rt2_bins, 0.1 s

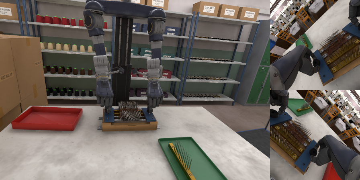R 513 -105 80, 0 0 -100, 98 22 0, 13, tips 15 27 124, 15 66 125, 7 43 72, -10 40 64, -21 39 57. L 511 106 81, 0 0 -100, -100 8 0, 15, tips 15 -25 125, 15 -66 126, 6 -44 72, -10 -40 64, -21 -39 58. Base. Camera 1179 -99 417, -93 17 -33, 15 99 8

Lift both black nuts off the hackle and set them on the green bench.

0 128 128 136 128 128 128 255 128 128 128 128 128 128 128 128 127 128 128 127 128 128 128 127 129 136 128 128 126 255 128 127 127 128 129 128 128 128 126 128 128 126 128 127 127 128 128 128
